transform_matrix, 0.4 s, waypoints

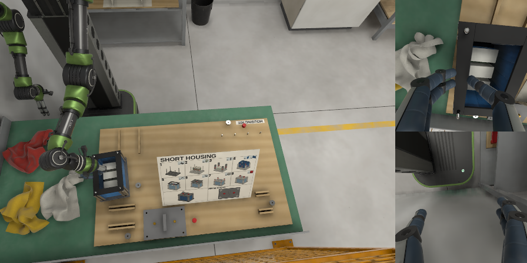R 128 -222 685, 0 0 -100, 100 0 0, 126, tips 0 -75 146, 12 74 147, -12 74 147. L 684 177 986, 1 0 -100, -8 100 0, 19, tips 0 19 145, 12 -17 146, -12 -16 146. Base. Camera 1002 514 2075, -40 10 -91, 11 99 7
right matrix: 0.000 1.000 0.000 0.128 1.000 0.000 0.001 -0.222 0.001 0.000 -1.000 0.685; gripper: 0.126; thumb: 0.000 -0.075 0.146; index: 0.012 0.074 0.147; middle: -0.012 0.074 0.147
left matrix: -0.996 -0.085 0.012 0.684 -0.085 0.996 -0.002 0.177 -0.011 -0.003 -1.000 0.986; gripper: 0.019; thumb: 0.000 0.019 0.145; index: 0.012 -0.017 0.146; middle: -0.012 -0.016 0.146
base: 0.000 0.000 0.000

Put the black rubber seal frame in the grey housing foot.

right matrix: 0.000 1.000 0.000 0.128 1.000 0.000 0.000 -0.222 0.000 0.000 -1.000 0.685
left matrix: -0.996 -0.085 0.012 0.684 -0.085 0.996 -0.001 0.176 -0.012 -0.002 -1.000 0.985; gripper: 0.029; thumb: 0.000 0.025 0.145; index: 0.012 -0.022 0.146; middle: -0.012 -0.022 0.147
